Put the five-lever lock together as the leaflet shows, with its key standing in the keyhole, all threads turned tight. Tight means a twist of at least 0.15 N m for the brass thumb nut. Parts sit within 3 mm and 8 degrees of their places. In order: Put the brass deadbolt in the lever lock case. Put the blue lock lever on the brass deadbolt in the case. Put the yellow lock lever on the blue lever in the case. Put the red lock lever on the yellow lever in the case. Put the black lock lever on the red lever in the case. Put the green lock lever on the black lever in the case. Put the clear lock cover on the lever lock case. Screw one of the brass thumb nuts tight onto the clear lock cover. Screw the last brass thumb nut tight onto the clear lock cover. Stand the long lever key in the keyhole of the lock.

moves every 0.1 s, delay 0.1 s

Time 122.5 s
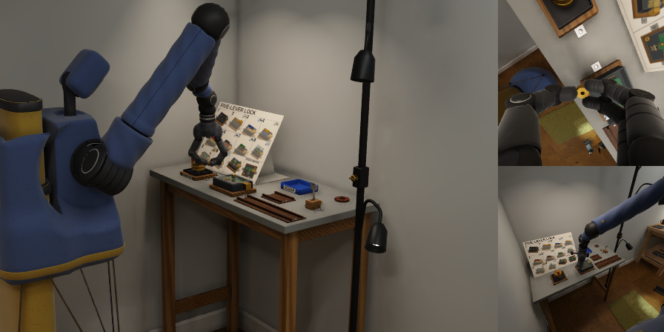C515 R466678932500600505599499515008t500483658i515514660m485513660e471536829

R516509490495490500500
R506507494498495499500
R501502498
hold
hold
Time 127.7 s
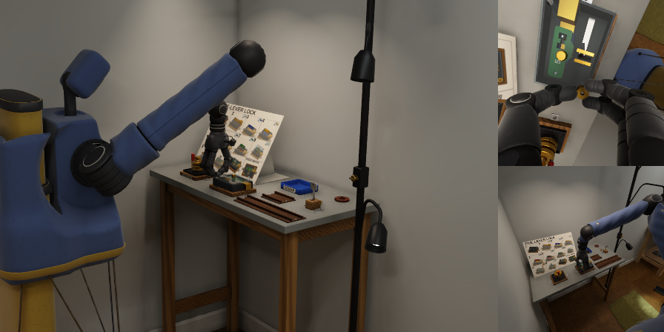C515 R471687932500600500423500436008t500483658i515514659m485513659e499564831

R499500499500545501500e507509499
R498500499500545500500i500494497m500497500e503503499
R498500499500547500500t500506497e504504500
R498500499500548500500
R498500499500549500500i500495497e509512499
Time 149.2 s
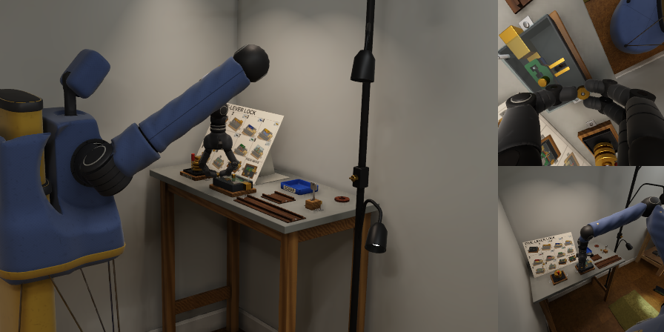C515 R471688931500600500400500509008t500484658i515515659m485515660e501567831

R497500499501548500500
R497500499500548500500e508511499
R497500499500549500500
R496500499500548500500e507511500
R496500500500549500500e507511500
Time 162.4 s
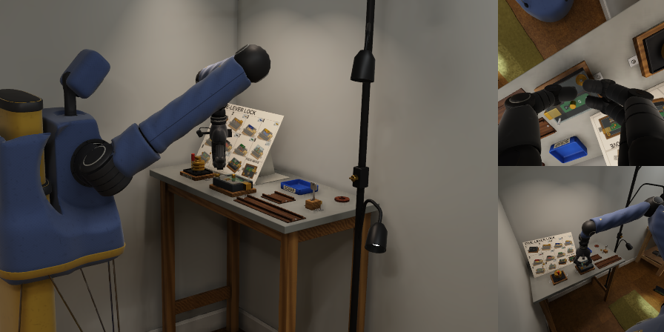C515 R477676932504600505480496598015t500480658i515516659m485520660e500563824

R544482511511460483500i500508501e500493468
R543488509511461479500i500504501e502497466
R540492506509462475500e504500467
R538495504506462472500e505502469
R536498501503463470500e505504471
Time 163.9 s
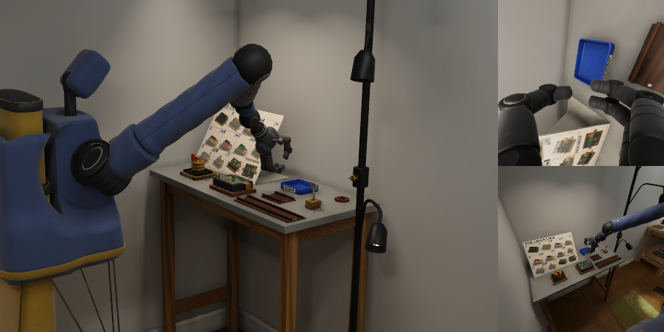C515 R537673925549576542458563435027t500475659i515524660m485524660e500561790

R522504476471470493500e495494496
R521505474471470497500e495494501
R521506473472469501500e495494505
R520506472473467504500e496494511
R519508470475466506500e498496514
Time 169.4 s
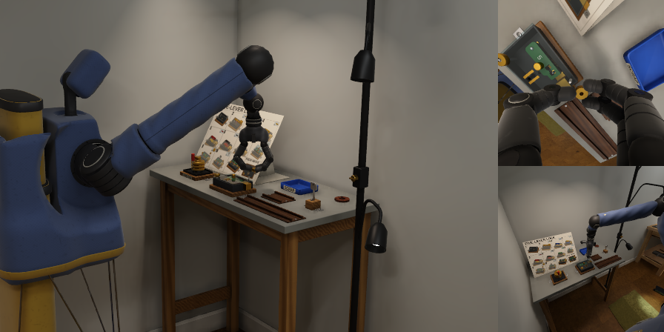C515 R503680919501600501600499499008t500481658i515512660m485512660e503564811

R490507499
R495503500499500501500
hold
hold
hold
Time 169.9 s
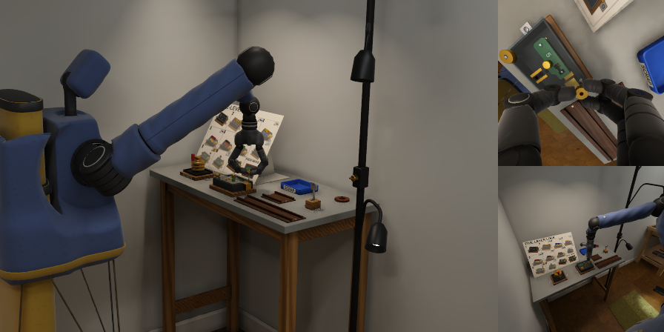C515 R501682919500600500600500499008t500481658i515512660m485512660e503565813

R499499501
R499500504
R498500505
R498501505
R498501504
R498501503
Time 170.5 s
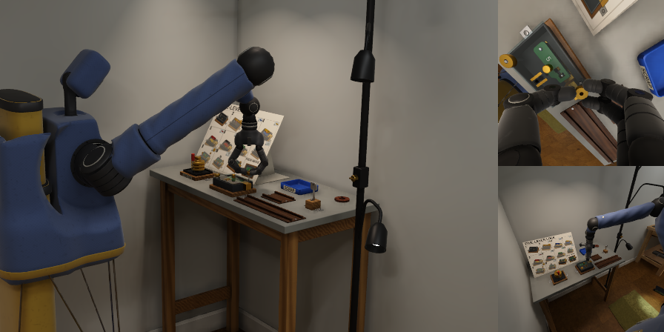C515 R501683921500600500600500499008t500481658i515512660m485512660e504566815

R498502502
R498503501e501502501
R498504500e501502500
R499503500
R499503500
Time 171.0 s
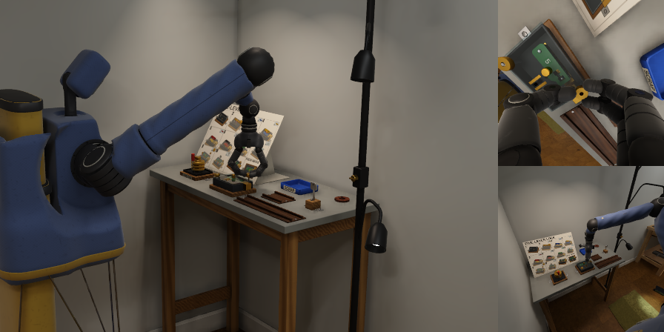C515 R501685922500600500600500499008t500481658i515512660m485512660e504566816

R499504500
R499504500
R499504500
R499503500
R499499500
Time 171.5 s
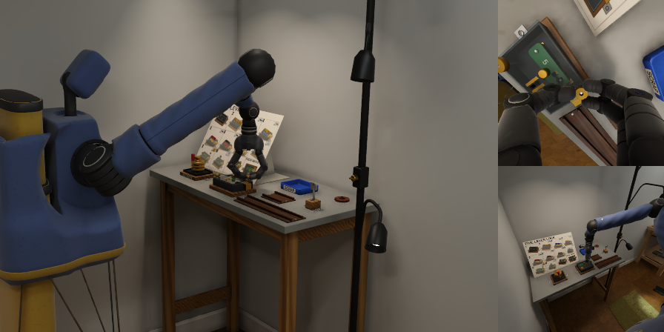C515 R501687922500600500600500499008t500481658i515512659m485512659e504567816

hold
R499499500
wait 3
R499499500500508500500
R499499500500517500500
R499499500501529500500
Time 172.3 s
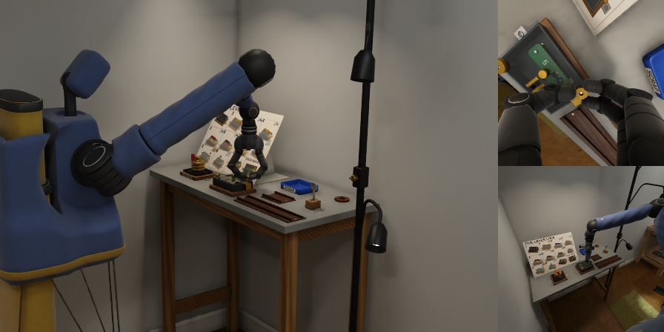C515 R501687922500600500600500491008t500481658i515512660m485512660e505568816

R499499500501539500500
R499499500500545500500e508511499
R499499500500547501500
R499499500500548500500
R500499500500549500500e507512499
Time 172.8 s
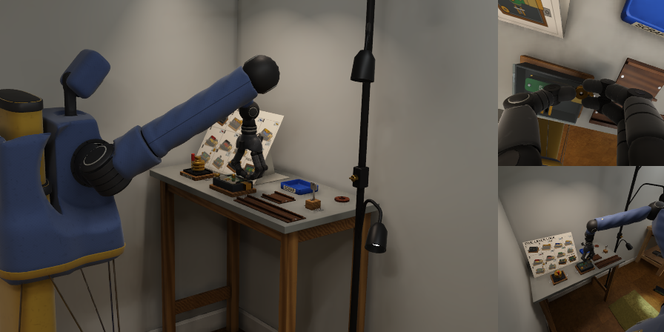C515 R501687922500600500558500418008t500481658i515511660m485512660e509574815

R499500500500549500500
R499499500500549500500e506511499
R499499500500549500500
R499500499500549500500
R499500500501548500500e507511498
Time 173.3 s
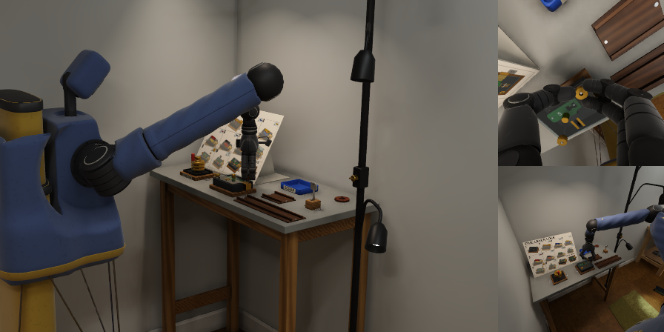C515 R501687922500600500479500402008t500481658i515511660m485512660e512580815

R499499499501549500500
R499499499500549501500
R499500499500547501500e502504500
R499499499500545500500e495491500
R499499499500545500500
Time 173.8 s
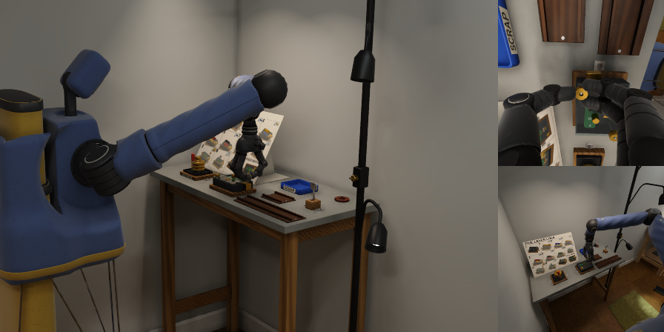C515 R501687922500600500410500456008t500481658i515511659m485512660e513581815

R499499499500547500500e503506499
R499500499500548500500
R498499499500547500500e502503499
R498499499501545500500e497493498
R498499499501546500500e498496499
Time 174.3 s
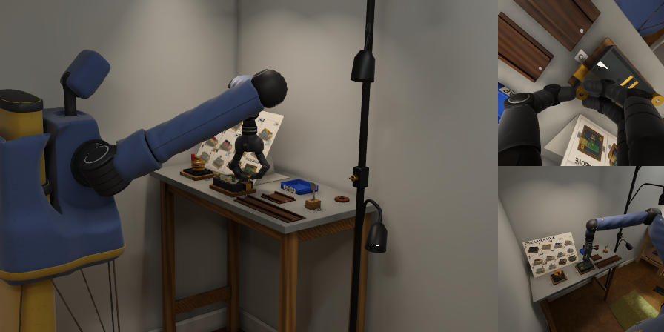C515 R501687921500600500409500541008t500481658i515512660m485513660e513581815

R498499499500548501500
R498500499500547501500e506511500
R498500500500546500500e502503500
R498499500500545500500e496493500
R498499500501547500500
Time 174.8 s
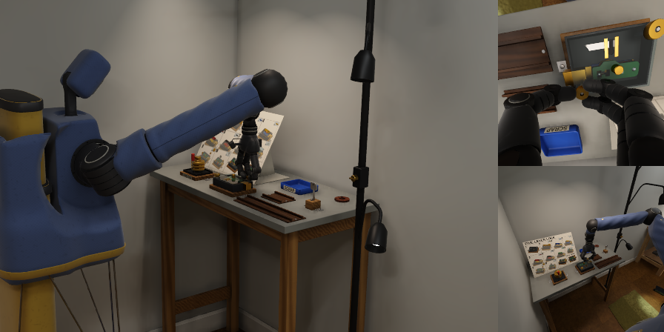C515 R501687921500600500473500596008t500482658i515512660m485513660e513581815

R498499500501548500500e500500499
R498500500500546500500e490482501
R498499500500540500500e487478502
R499499500500531500500
R499499500500519500500t500503499i500497499m500497499e501501500
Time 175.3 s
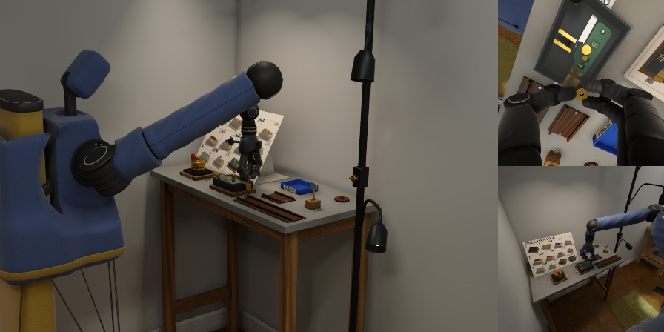C515 R501687921500600500552500586008t500482658i515512660m485513660e510576815

R499499500500503500500t500501500i500499500m500499500
R498498499500488500500t500499500i500501500m500501500
R499498499500473500500t500498500i500503500m500503500
R499498499500462500500t500496500i500503500m500504500e496493499
R499498499500455500500i500502499
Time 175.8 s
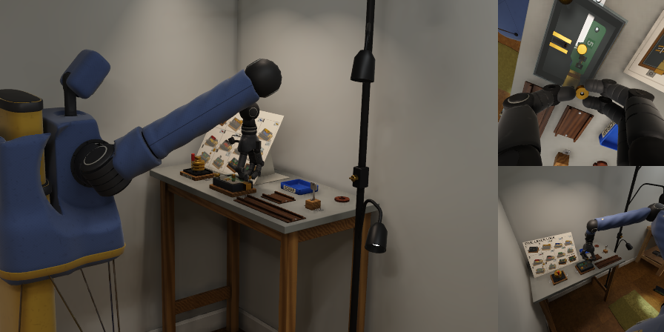C515 R501687921500600500529500596014t500479658i515516661m485515660e509573815

R499498500500452499500i500501499e494490501
R500499500500451499500t500501500m500501500
R499498500500450500500i500500499e493490502
R500499500500450500500i500502500m500502500
R500498501500451499500i500502500m500503500e492490502
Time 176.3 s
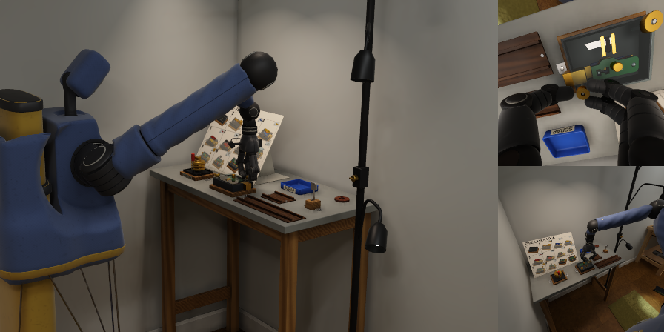C515 R501687921500600500449500586016t500478658i515517660m485517660e505567815

R500498501500451499500
R499498501500451499500e491489504
R499498501500451500500
R499498501499450499500e491489505
R499498502500451499500
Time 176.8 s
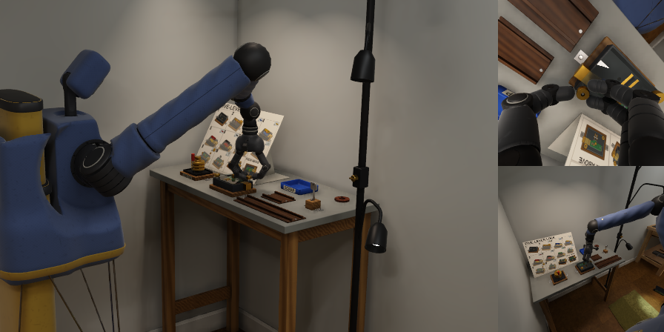C515 R502687921500600500401500511018t500478658i515519660m485520660e499561817

R499499502500451500500e490489506
R499499501500451500500
R498498501500451499500
R497499501500451499500e489488506
R497498501500450499500
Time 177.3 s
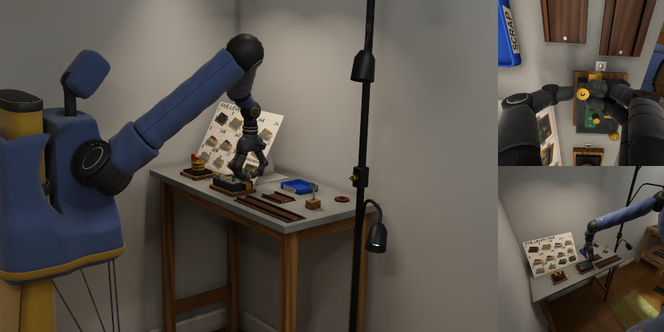C515 R502687922500600500432500427018t500478658i515519660m485520660e493554820

R498498500500451499500
R498499500500451500500e488489506
R498498501500451500500
R497498500500451499500
R497498499500451499500e486489507
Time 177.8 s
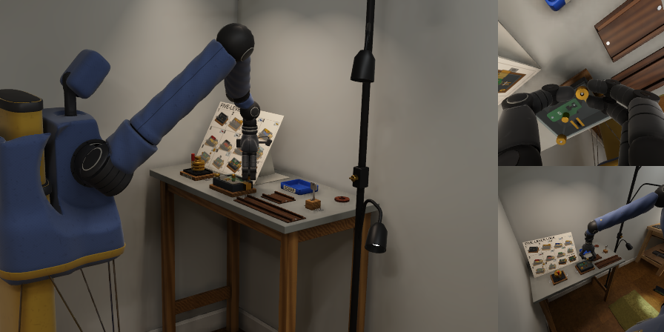C515 R501687922500600500527500404018t500478658i515519660m485520660e486547823

R497499499500450499500
R498499500500450500500
R498500499499450500500
R499500499500453499500e505504500
R499500499500459499500t500505500i500496500m500496500e524519489
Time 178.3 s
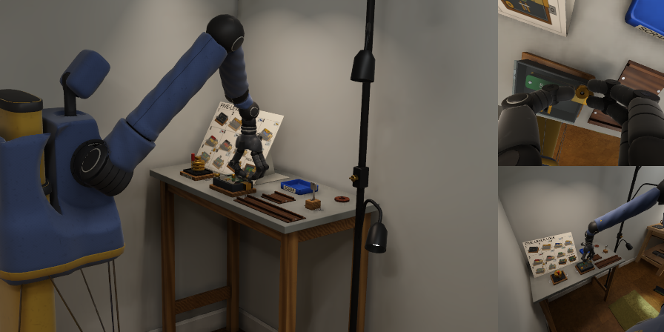C515 R500687922500600500593500464018t500479658i515519660m485520660e480542825

R499501499500468500500t500506500m500495500e530525488
R499501500500478500500i500495500m500495500e524522492
R498499500500488500500t500500499i500499500m500500499e514514497
Rt500502498i500498499m500499499
Rt500505497i500496498m500497498
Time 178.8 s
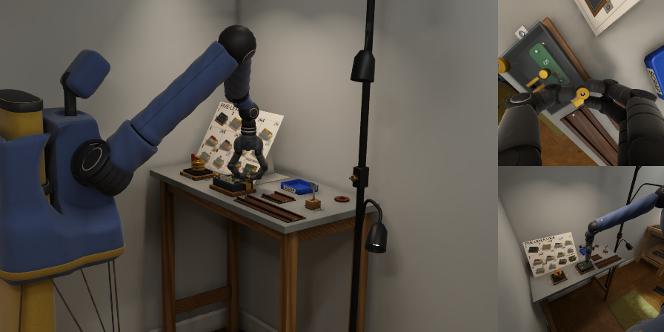C515 R500688921500600500600500500012t500481658i515517660m485516660e489550820

R499499500t500504498i500497498m500497499
R499499500500502500500t500503499e505505501
R499499500500508500500t500503499i500497499e511511499
R499499501500516500500t500504498i500496498m500498499
R499499501500528500500
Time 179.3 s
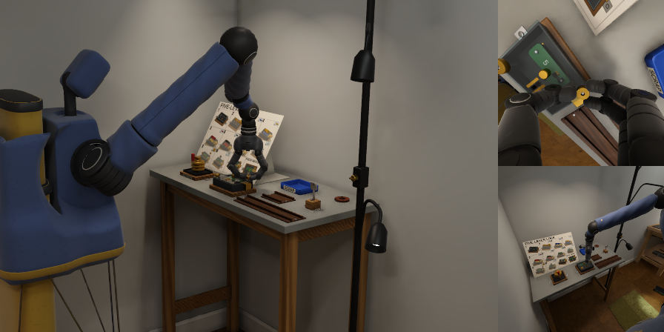C515 R500688921500600500600500491010t500482658i515516660m485515659e492553820

R499499501500539500500t500505498i500496498m500497499
R500499501500545500500t500506498i500495498
R500499501500548500500t500506497m500496498
R500499501500549500500e511514499
R500499501500549500500
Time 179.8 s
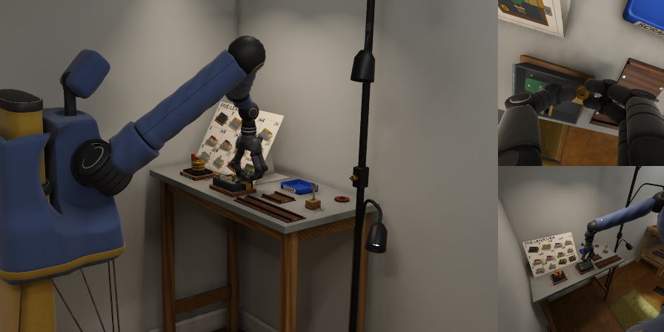C515 R501688922500600500557500418009t500483658i515515659m485514659e498560818

R500499501500548500500m500497499e511514498
R501499500501548501500t500506497
R501499500500549501500e511513497
R501499499500549500500
R500499499500549500500
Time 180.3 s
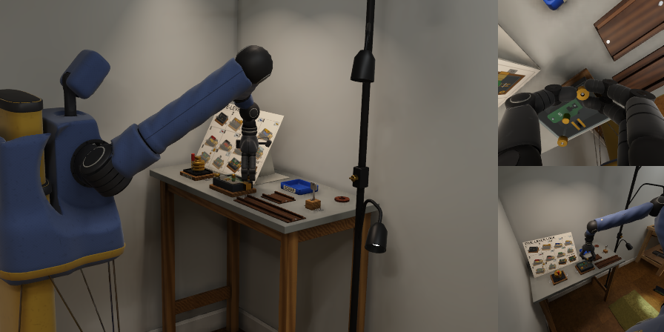C515 R501688922500600500479500402009t500483658i515514659m485514659e504566817

R500499499500548500500e510514497
R500499499500549500500
R500499498500549500500e508512497
R500500498501549500500
R499499498500549500500e508512497
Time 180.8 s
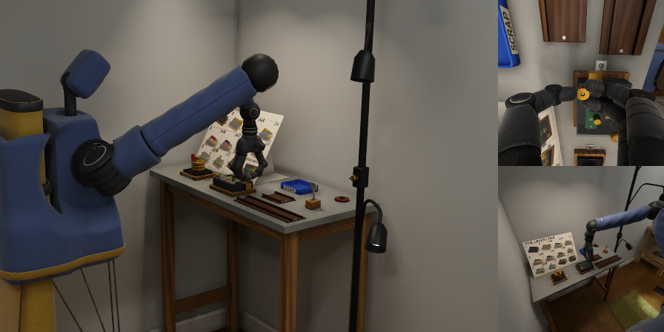C515 R502688922500600500409500458009t500483658i515514659m485514659e508573815

R499499498500548501500
R499500498500548501500e508513498
R498500498500549500500
R498499498500549500500e507511498
R497499498500549500500
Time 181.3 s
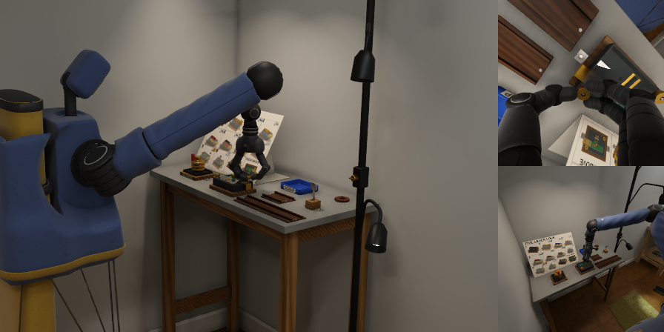C515 R502688921500600500411500546008t500484658i515515659m485515659e511578814

R497499498500549500500e507512497
R497500499501548500500
R497499499500548500500e506511499
R497499500500547500500
R497500500500546500500m500495497e501502501
